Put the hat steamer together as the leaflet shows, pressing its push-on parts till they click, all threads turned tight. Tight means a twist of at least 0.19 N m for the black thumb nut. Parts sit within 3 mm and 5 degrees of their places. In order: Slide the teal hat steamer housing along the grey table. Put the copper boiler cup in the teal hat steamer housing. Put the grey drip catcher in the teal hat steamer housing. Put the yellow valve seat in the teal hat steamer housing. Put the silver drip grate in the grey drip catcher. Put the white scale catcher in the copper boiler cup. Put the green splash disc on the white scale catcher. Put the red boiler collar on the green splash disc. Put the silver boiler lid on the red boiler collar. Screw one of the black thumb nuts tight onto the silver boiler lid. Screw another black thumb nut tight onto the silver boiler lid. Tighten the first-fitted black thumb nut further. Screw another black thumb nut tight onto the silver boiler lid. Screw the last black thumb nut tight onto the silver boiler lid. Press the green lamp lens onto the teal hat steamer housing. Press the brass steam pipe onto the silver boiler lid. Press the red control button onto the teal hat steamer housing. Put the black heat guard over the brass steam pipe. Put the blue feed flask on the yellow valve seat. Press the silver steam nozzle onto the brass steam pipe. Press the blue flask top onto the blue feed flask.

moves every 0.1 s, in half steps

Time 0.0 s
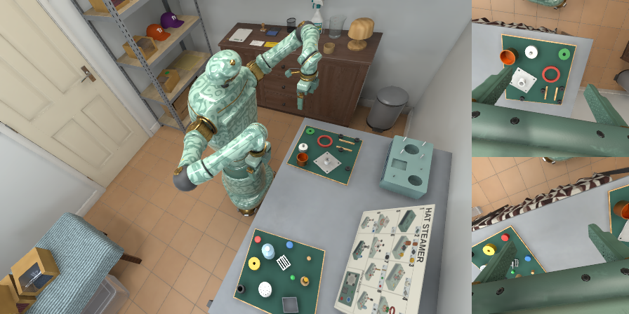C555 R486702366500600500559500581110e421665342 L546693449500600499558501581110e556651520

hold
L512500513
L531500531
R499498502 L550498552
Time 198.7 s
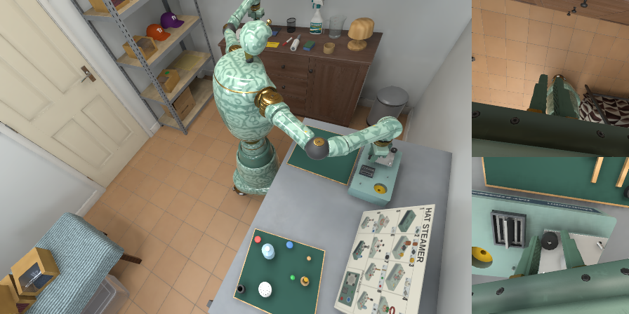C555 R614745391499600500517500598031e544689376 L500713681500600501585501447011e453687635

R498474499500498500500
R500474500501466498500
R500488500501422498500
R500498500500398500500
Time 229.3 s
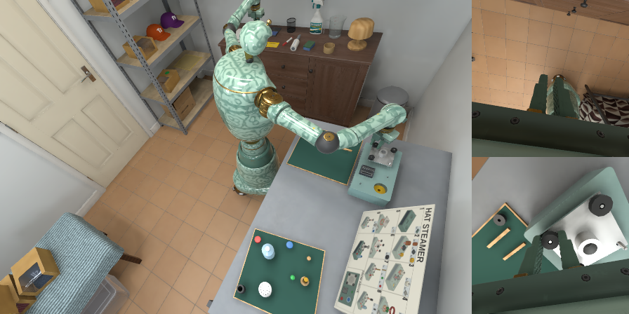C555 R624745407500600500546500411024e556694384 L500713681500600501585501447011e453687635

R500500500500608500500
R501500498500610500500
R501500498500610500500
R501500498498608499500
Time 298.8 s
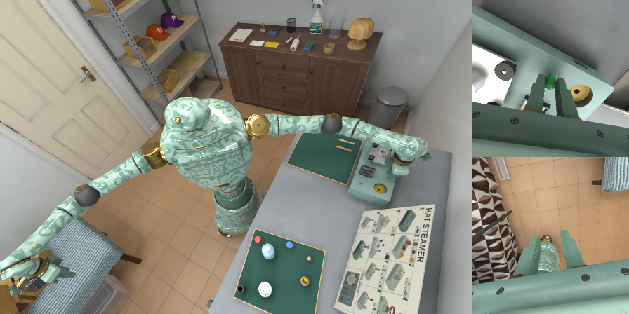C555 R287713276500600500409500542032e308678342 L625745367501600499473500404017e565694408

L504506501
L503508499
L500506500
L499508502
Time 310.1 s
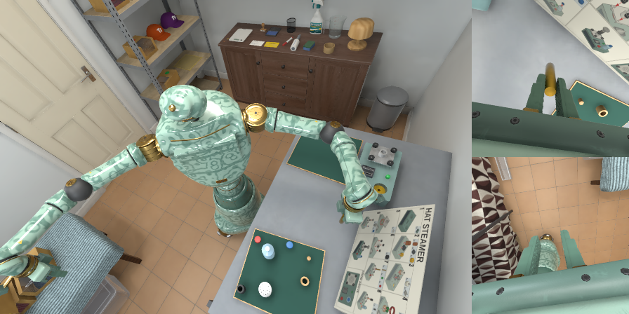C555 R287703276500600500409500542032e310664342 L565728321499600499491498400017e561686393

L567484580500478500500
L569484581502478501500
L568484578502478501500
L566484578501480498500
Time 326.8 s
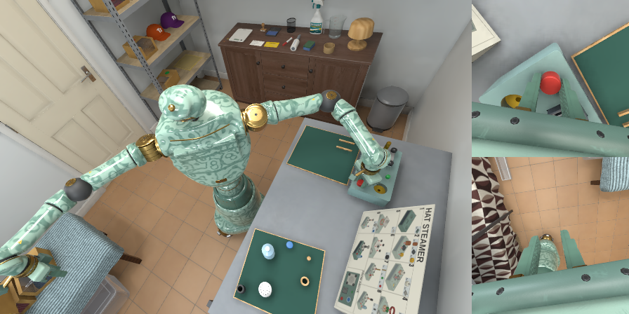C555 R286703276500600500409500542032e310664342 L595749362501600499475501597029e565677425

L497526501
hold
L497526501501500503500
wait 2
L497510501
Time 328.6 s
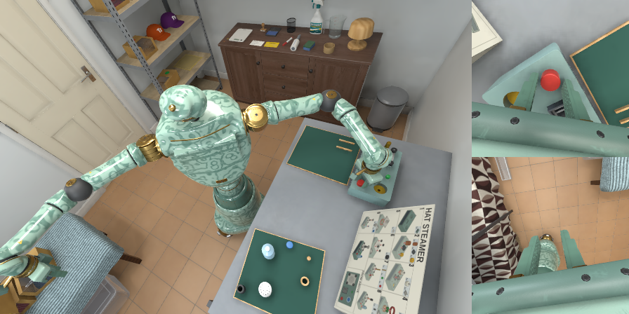C555 R287703276500600500409500542032e310664342 L595746362500600499475501597037e565677426

L489458496
L477464487
L457482472
L436502460
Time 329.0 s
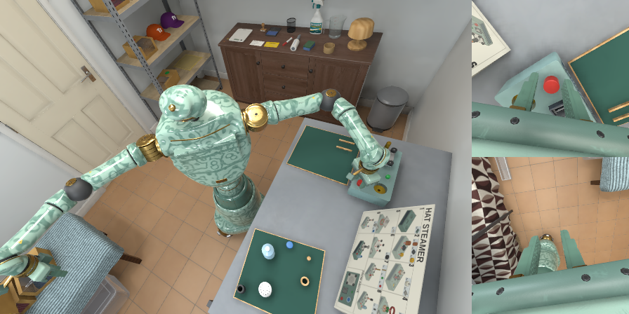C555 R287703276500600500409500542032e310664343 L588740357500600499475501597037e565676426

L424512453
L418516451
L420516451
L423514455
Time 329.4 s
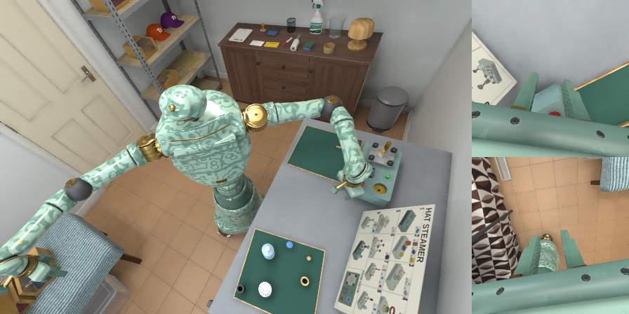C555 R287703276500600500409500542032e310664343 L571743346500600500475500597037e565679419

L437510463
L456508474
L479504488
L494500498
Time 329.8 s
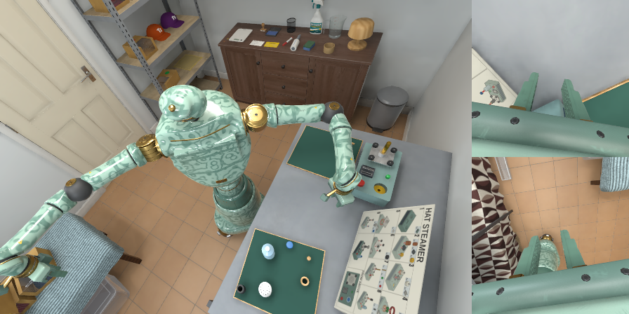C555 R287703276500600500409500542032e310664343 L563745342500600500475500597037e565682413

hold
hold
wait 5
B502499500
B506495500
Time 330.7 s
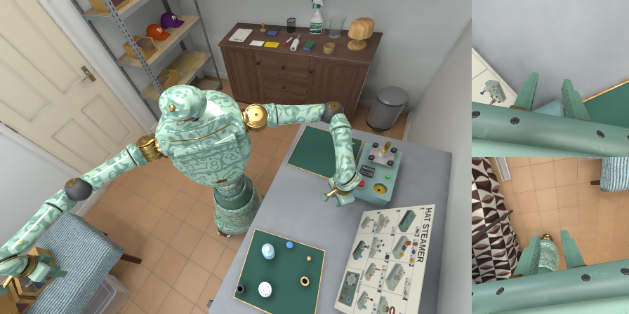C555 R287703275500600500409500542032e310664342 L563745341500600499475501597037e565682413

L500500500 B512489501
B518484501
B522480501
B523479501
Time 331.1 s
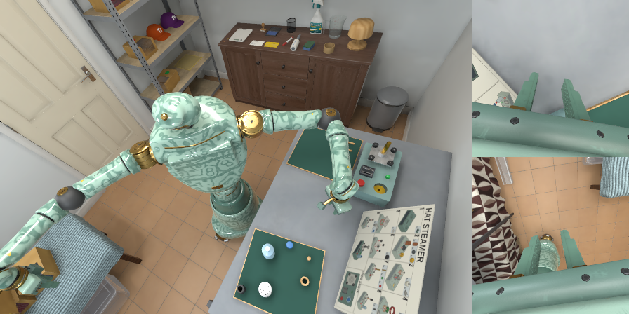C555 R281703265500600500409500542032e305664334 L557745332500600500475500597037e560682405

B523479501
B521481501
B518484501
B513489501
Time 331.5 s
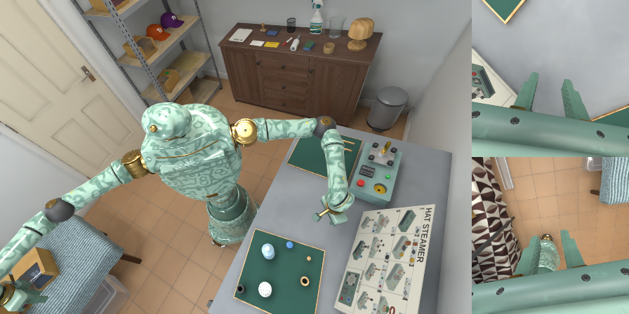C555 R275703255500600500409500542032e299664323 L551745322500600500475500597037e553682395

B506495500
hold
hold
hold
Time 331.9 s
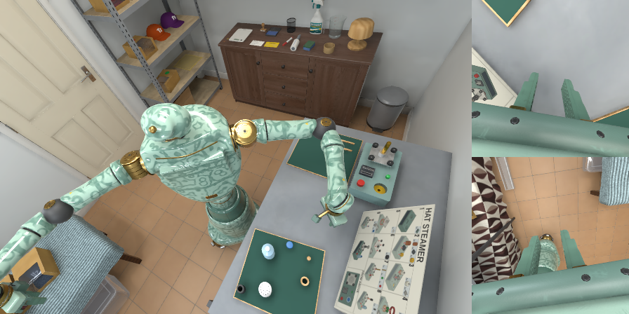C555 R275703255500600500409500542032e298664321 L551745322500600499475501597037e553682394

hold
hold
hold
L474498485500512500503
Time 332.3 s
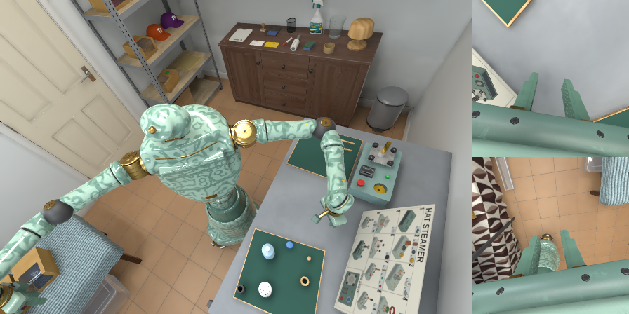C555 R275703254500600500409500542032e298664321 L550745321500600500476500597037e553682394

L445496465500522500505
L426496454500530500500
L419496449500536500500
L417496448500538500500
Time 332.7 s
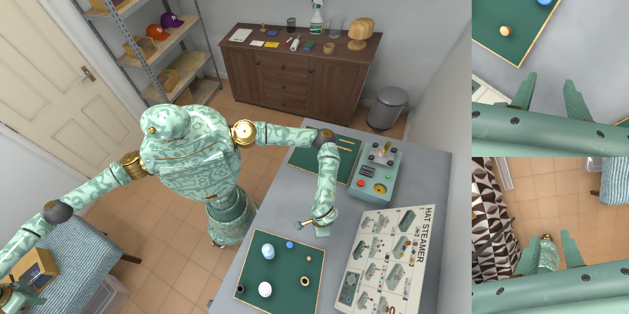C555 R275703254500600500409500542032e298664321 L534744311500600500500500600042e551686383

L418494451500538500505
L418494451500538500500
L422496452500536500503
L426496454499536502500
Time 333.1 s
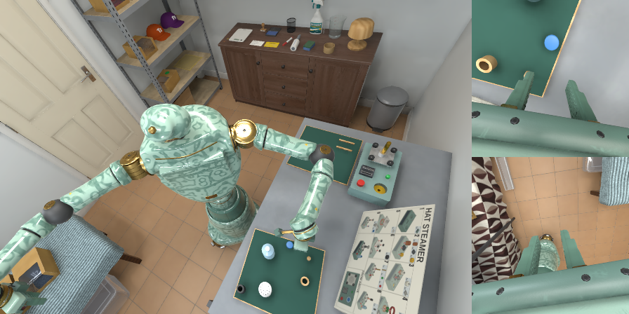C555 R275703254500600500409500542032e298664321 L517743300500600500528500596050e546691367

L426496454499536502500
L420496451500534500500
L415496449500532500500
L412494446497530501500
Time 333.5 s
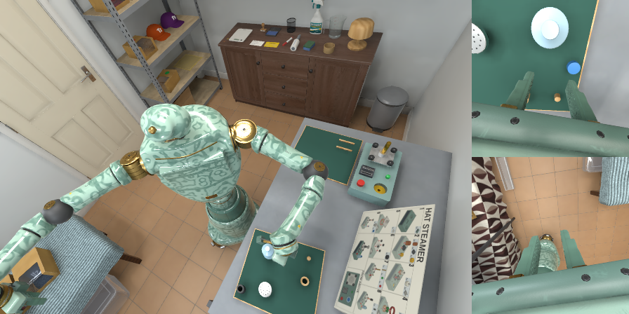C555 R275703254500600500409500542032e298664321 L499742288500600500552500586050e538693352

L411494443497530501500
L409494443498532499500
L408494444500532500500
L408494444499534502500
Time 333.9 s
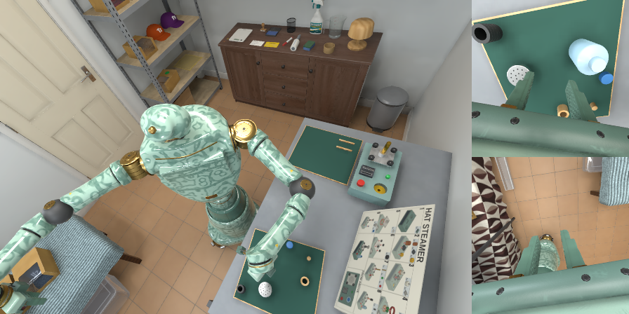C555 R275703254500600500409500542032e298664321 L479741276500600500571500571050e523694336

L409496443497536501500e412510444
L411496443498538499500e405508447
L414496447498536499500
L429502457497530501500
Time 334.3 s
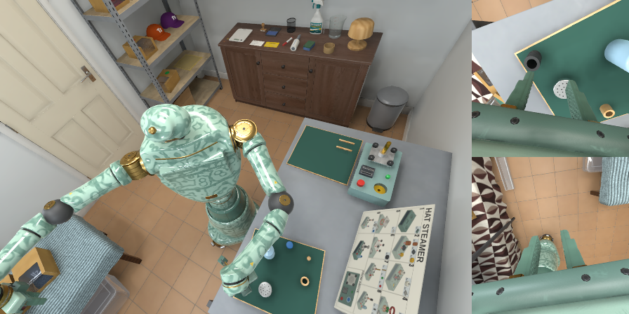C555 R275703254500600500409500542032e298665321 L459741264500600500587500549050e502694324

L450512469497522501500
L474528483497512501500
L492536493
L499526497
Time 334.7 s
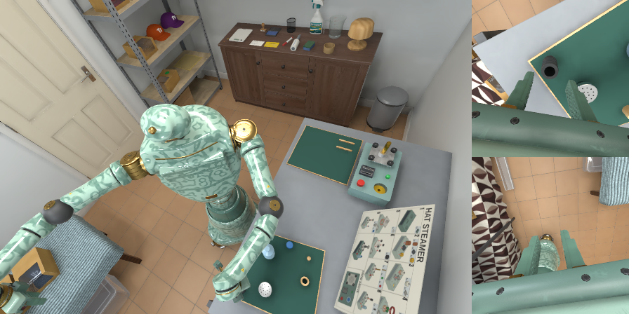C555 R275703254500600500409500542032e298665321 L454747260500600500591500541050e493697321

hold
L502500501500500500500
hold
hold
L499522504500500500496
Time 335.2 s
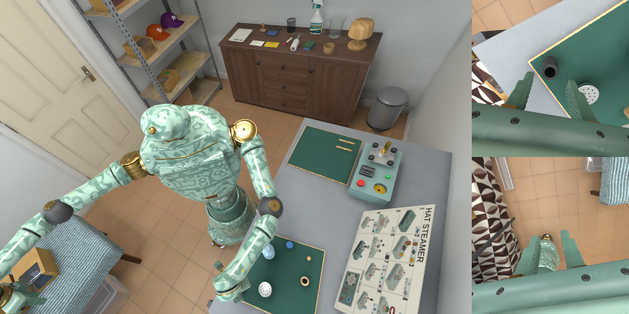C555 R275703254500600500409500542032e298665321 L454747260500600500591500541050e492697321

L498544506
L499548504
L499540502
L499530502
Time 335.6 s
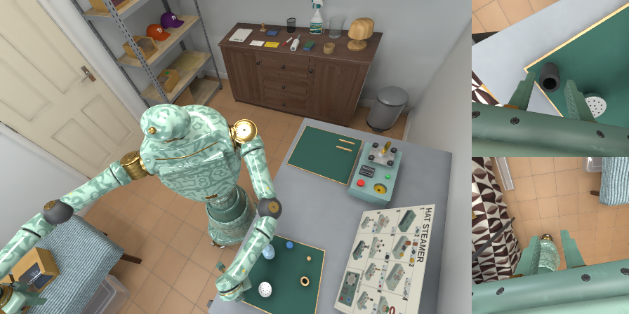C555 R275703254500600500409500542032e298665321 L454757261500600500591500541046e491702323

L500516500
L499506502
hold
hold
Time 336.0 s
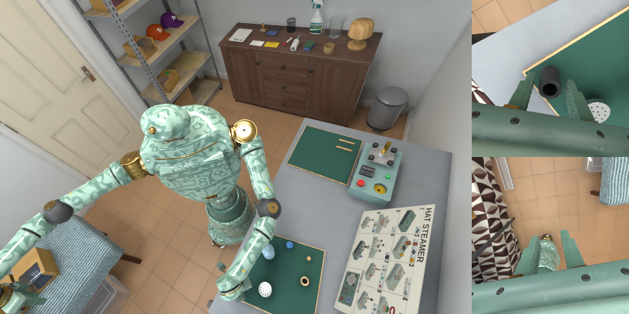C555 R275703254500600500409500542032e298665321 L454759261500600500591500541046e491703323

L500498500498500499478
hold
L500500500
hold
hold
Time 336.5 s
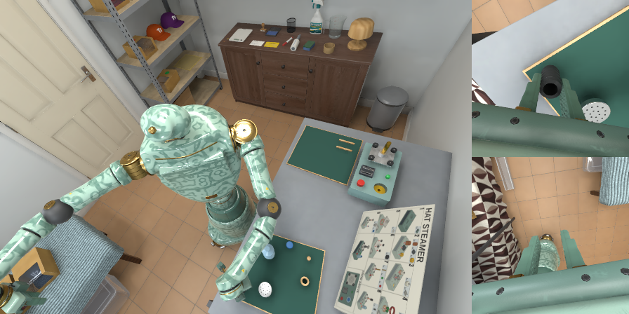C555 R275703254500600500409500542032e298665321 L454759260500600499591500541028e491703323

L502500501500500500494
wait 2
L499500502
L499498502
L499484502
L500468500
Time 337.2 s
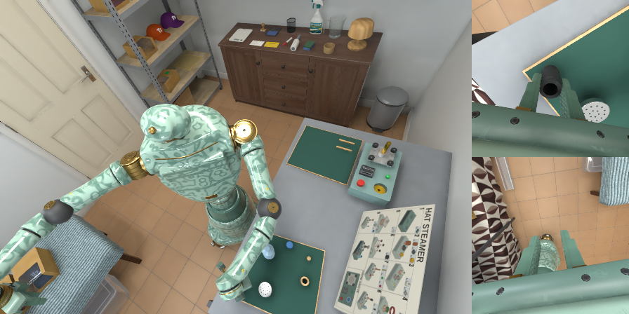C555 R275703254500600500409500542032e298665321 L454758261500600499591500541028e491703323

L502466501
L500472500
L500484500
hold
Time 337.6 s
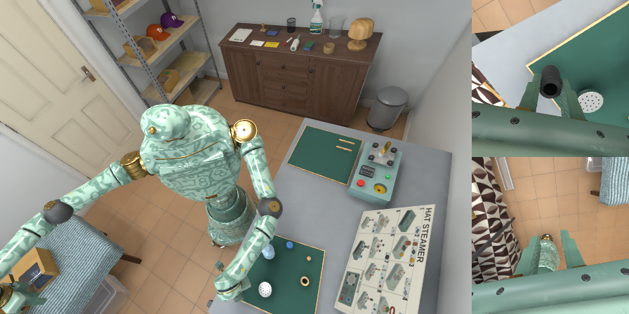C555 R275703254500600500409500542032e298665321 L454752260500600499591500541028e492700322

hold
B499501500
B494505500
B484513500
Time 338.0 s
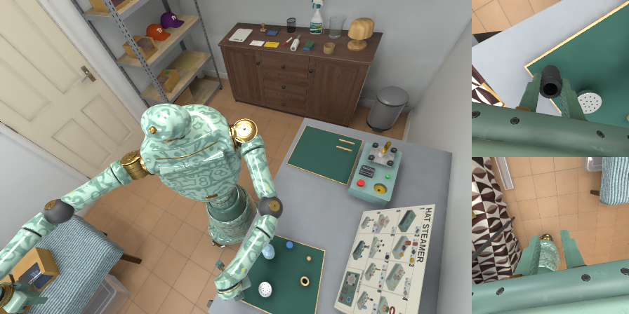C555 R276704255500600500409500542032e298665322 L455753262500600500591500541028e492700323

B473522500
B466528500
B463530500
B466528500
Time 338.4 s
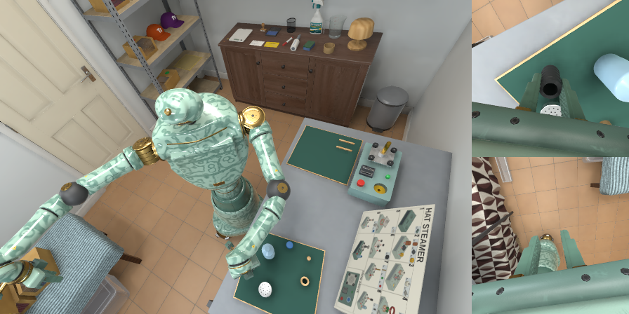C555 R286703274500600500409500542032e307664338 L464752280500600499591500541028e501700339

B473522499
B483514499
hold
hold
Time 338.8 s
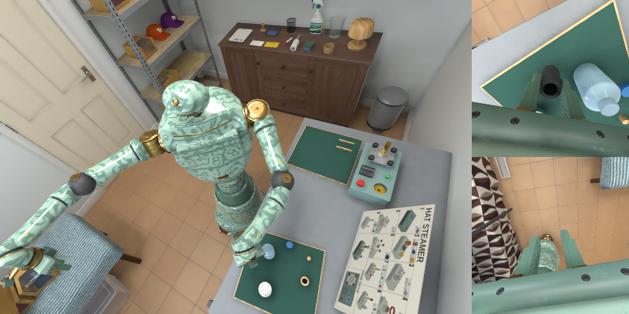C555 R289703281500600499409500542032e312665347 L468752287500600499591500541028e506700348

hold
hold
hold
hold
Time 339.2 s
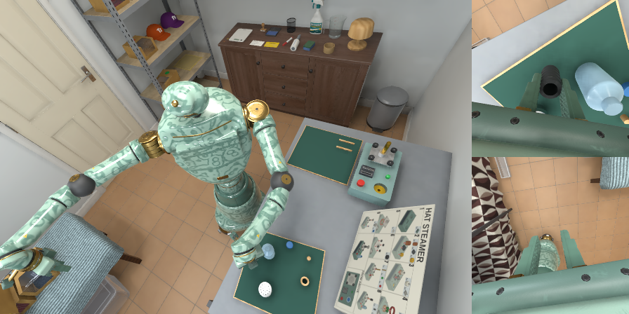C555 R289703280500600500409500542032e311665347 L468752286500600499591500541028e506700348

hold
L502468501
L507436505
L521414512
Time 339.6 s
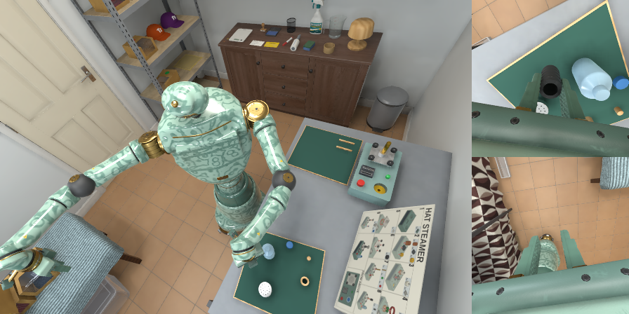C555 R289703280500600500409500542032e311665347 L469743287500600499591500541028e508697347

L536410523
L554422532502504501500
L572438541503508499500
L584456550503508499500
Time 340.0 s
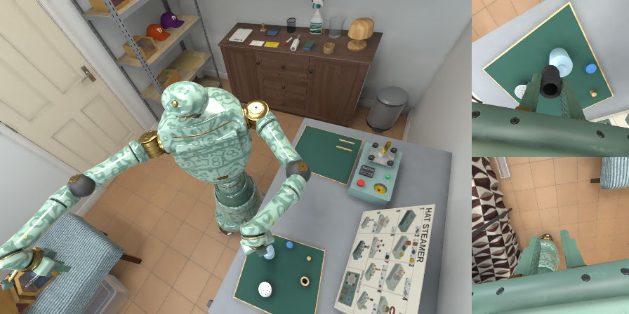C555 R289703280500600500409500542032e311665347 L481727294500600498593500538028e521688350

L588472554502506501500
L593482554502506501500
L595484554503508499500e574500557
L592486556501508498500
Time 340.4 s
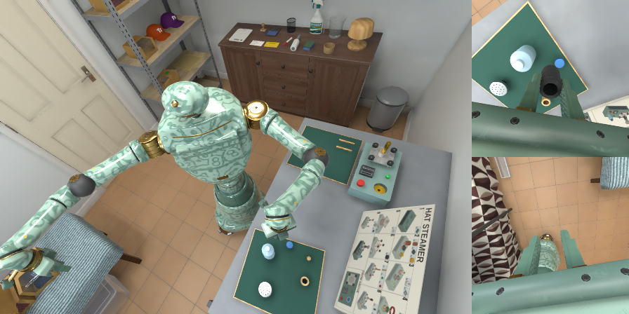C555 R289703280500600500409500542032e312665347 L501723306500600498594500533028e539686362

L592488556500506500500
L592488556502506501500
L592486556503508499500
L594486556503508499500
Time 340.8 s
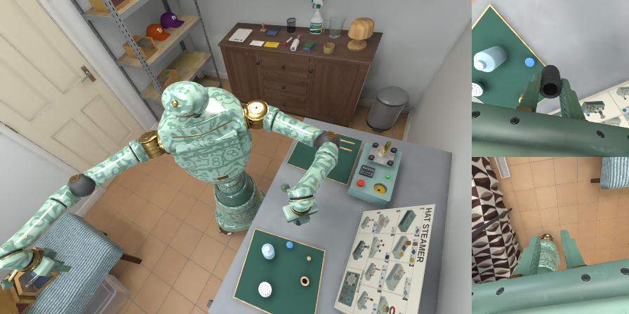C555 R289703280500600500409500542032e311665347 L521721318501600498596500528028e553685377

L591486557502506501500e545498578
L591486557500506500500
L591488557501506498500
L591488559501508498500
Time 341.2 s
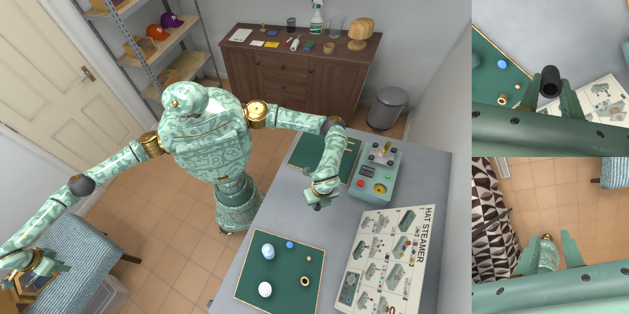C555 R289703280500600500409500542032e311665347 L541718330501600498597500523028e562684394

L589486558500508500500
L588486560502506501500
L588486560502506501500
L588486560500506500500
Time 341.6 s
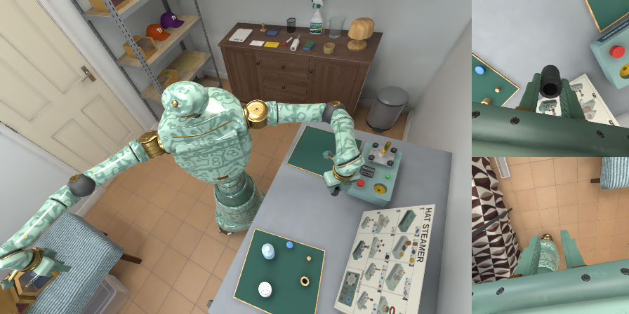C555 R289703280500600500409500542032e311665347 L560715344500600499598500518028e566680411

L585486561501506498500
L585486561501506498500
L585486561500506500500
L585486563500508500500
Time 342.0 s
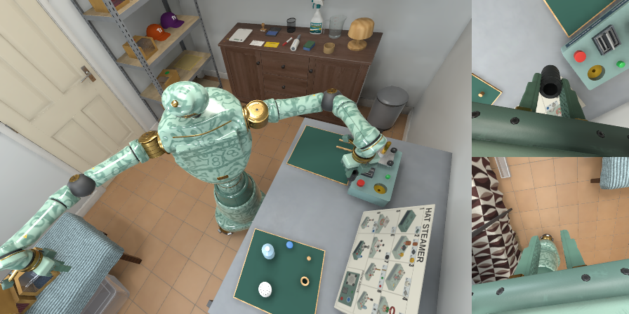C555 R289703280500600500409500542032e311665347 L579712357500600498599500513028e567676425

L584488565501508498500
L584486565501506498500
L583486563501506498500
L583486563501506498500
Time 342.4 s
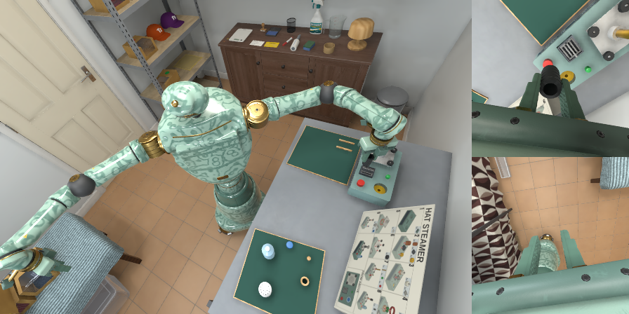C555 R289703280500600500409500542032e311665347 L597709371500600499600500508028e565673433

L584486565499506497500
L584486565499508497500
L583486563501508498500
L584484561501506498500
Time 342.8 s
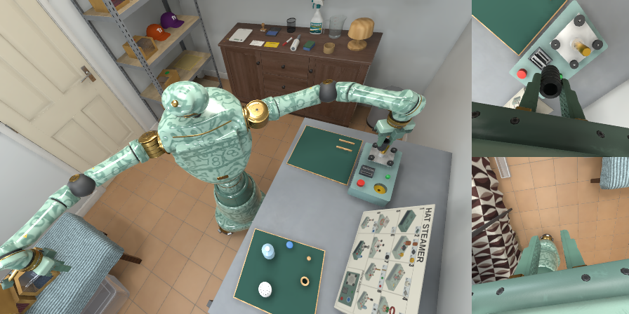C555 R289703280500600500409500542032e311665347 L615706386500600498600500502028e565672435

L581488557501506498500
L563500548
L541514531501504498500
L523530518
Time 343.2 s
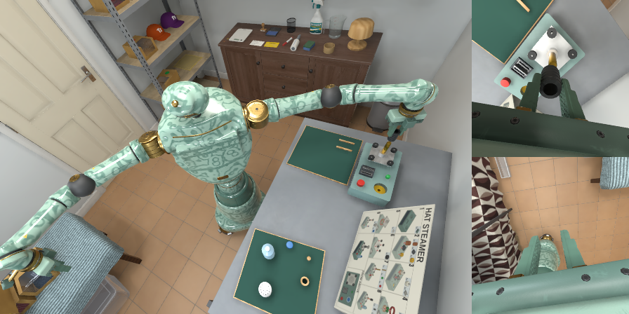C555 R289703280500600500409500542032e311665347 L627708395500600498600500499028e566674429

L509538506
L502526501
hold
hold
hold
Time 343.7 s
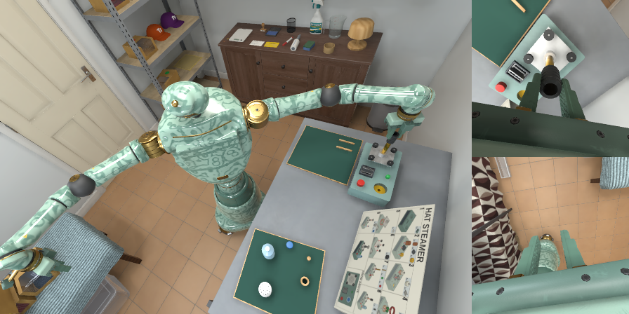C555 R289703280500600500409500542032e311665347 L628712395501600498600499499028e566674430

hold
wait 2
L499498497
hold
hold
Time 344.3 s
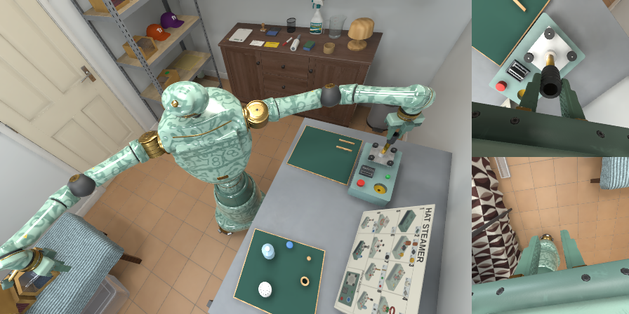C555 R289703280500600500409500542032e311665347 L628712395501600498600499499028e566674430

L499500502
hold
L499504502502500501500
L499506502
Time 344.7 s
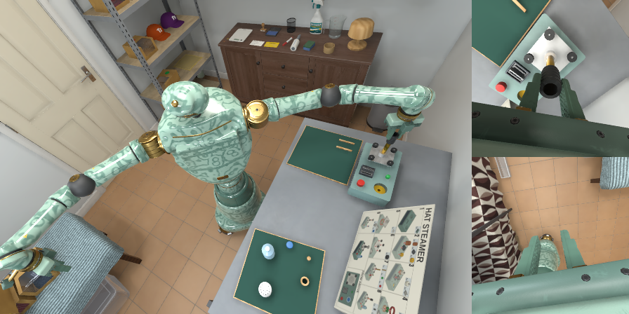C555 R289703280500600500409500542032e311665347 L628713395500600499600500499028e566674430

L499508502502500501500
L499508502
L499508502
L499508502
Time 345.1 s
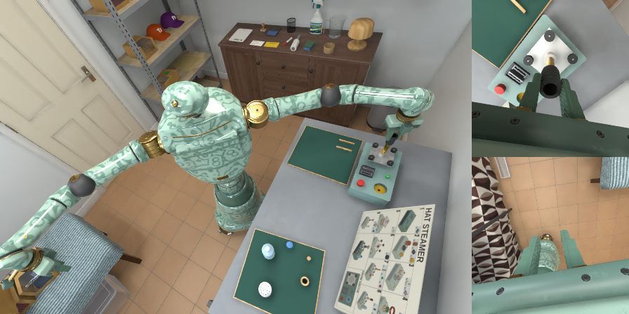C555 R289703280500600500409500542032e311665347 L628715395500600499600500499028e566674430

hold
hold
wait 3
L501500503
hold
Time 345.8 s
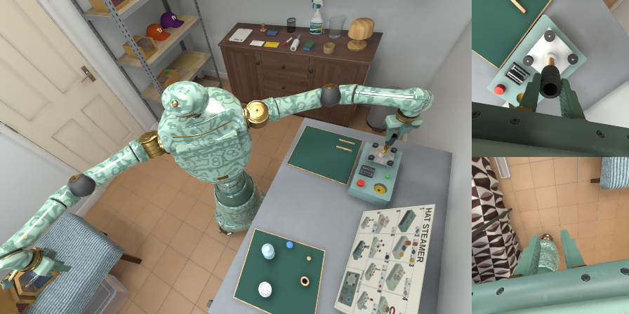C555 R289703280500600500409500542032e311665347 L628715395500600499600500499028e566674431

hold
L499520502
L499542502
L501548503
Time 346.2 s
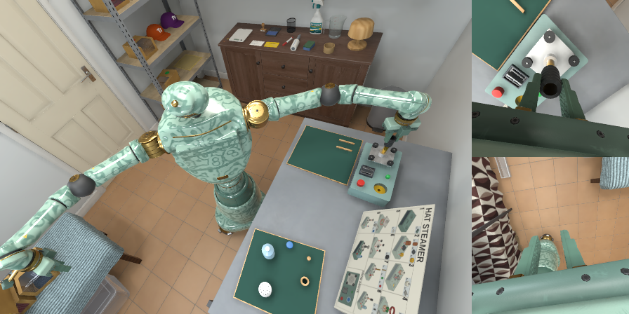C555 R289703280500600500409500542032e311665347 L628720395500600499600500499028e566674432

L501548503
L499548502
L499544502
L499530502
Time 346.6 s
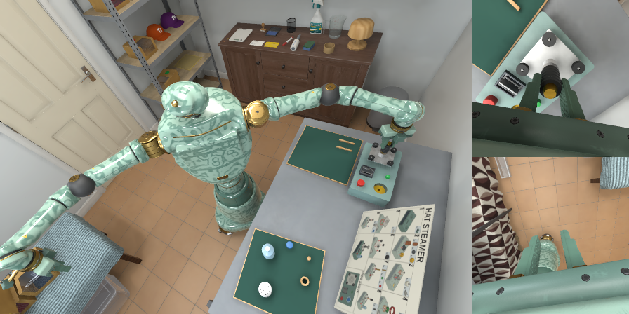C555 R289703280500600500409500542032e311665347 L628730395500600499600500499028e566674432

L499516502500500500510
L499506502500500500509
hold
hold
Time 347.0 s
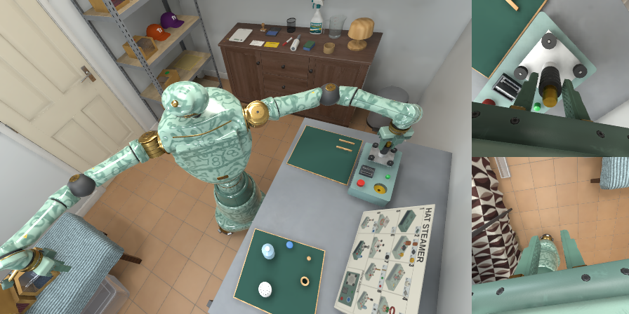C555 R289703280500600500409500542032e311665347 L628733396500600499600500499037e566675433

L500496500
L500476500
L498454499
L493442495
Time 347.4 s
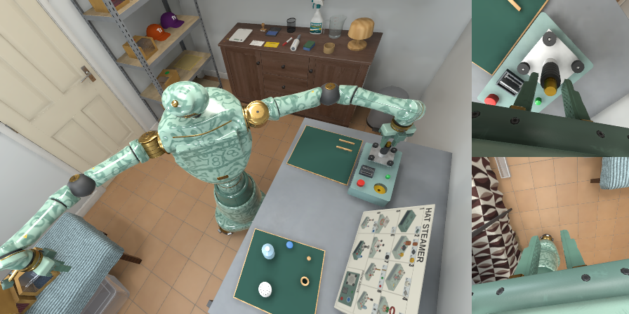C555 R289703280500600500409500542032e311665347 L628726395500600499600500499037e566674433

L483440489500500500505
L462454472500498500500
L440470457500496500504e498492523
L422486448500496500500
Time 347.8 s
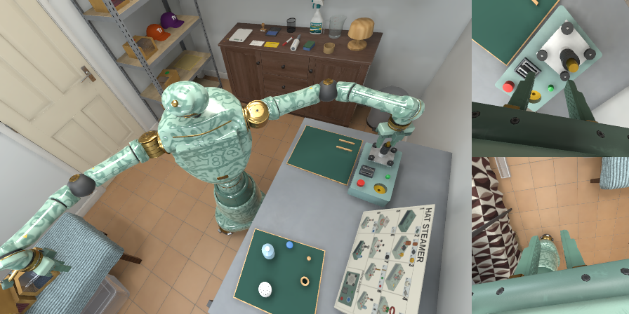C555 R289703280500600500409500542032e311665347 L618717388501600499600499501046e565672436

L412496440500494500505
L408500438501494503500
L409500436500496504505
L409500436499496502500
